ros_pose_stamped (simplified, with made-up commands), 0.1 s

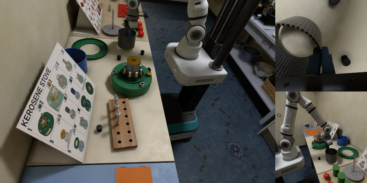R 415 -144 115, 0 1 -100, -10 100 1, 3. Base. Camera 683 846 722, -25 -63 -73, -96 23 13
pose: {position: {x: 0.4151, y: -0.1443, z: 0.1153}, orientation: {x: -0.049, y: 0.999, z: 0.003, w: 0.001}}
gripper: {position: 0.0031}
base: {forward: 0.0000, left: 0.0000, turn_left: 0.000}

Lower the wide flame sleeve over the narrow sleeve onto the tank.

pose: {position: {x: 0.4178, y: -0.1273, z: 0.1651}, orientation: {x: -0.049, y: 0.999, z: -0.002, w: 0.000}}
gripper: {position: 0.0000}
